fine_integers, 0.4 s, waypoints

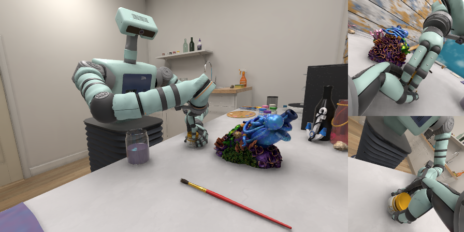R 502 -59 53, 0 0 -100, -68 73 0, 53, tips 13 6 104, 18 72 106, 4 72 105. L 504 -57 22, 0 -94 -35, -100 0 -1, 37, tips 14 -13 105, 17 -61 106, 4 -63 106. Camera 847 -603 254, -61 77 -20, 79 61 -4
50238,-5887,5267,11510,-29230,77,5339,1284,636,10432,1776,7226,10552,355,7245,10518,50384,-5740,2180,14641,-14722,10225,3663,1370,-1307,10459,1721,-6136,10572,371,-6324,10576

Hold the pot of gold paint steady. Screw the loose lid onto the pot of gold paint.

50426,-5791,5161,11505,-29229,82,3910,1286,1342,10436,1773,6502,10553,357,6575,10521,50398,-5689,1894,14699,-14689,10158,2193,1594,-4921,9252,1650,-3733,9828,410,-4807,10121
